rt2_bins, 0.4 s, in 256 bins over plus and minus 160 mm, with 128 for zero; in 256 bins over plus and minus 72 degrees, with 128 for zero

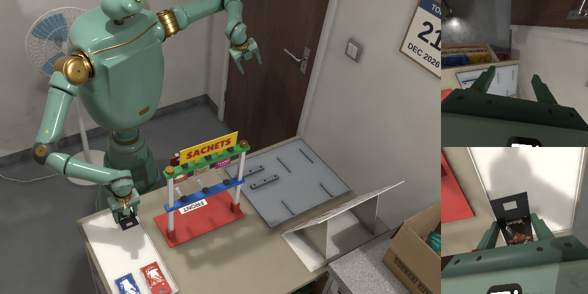R 402 -347 68, 1 -1 -100, -33 -94 0, 66. L 380 416 386, 21 37 -90, 45 78 43, 77. Base. Camera 1314 -998 1543, -43 57 -70, 76 65 7

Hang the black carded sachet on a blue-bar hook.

0 130 133 130 127 125 128 109 128 128 128 128 128 128 77 128 128 128
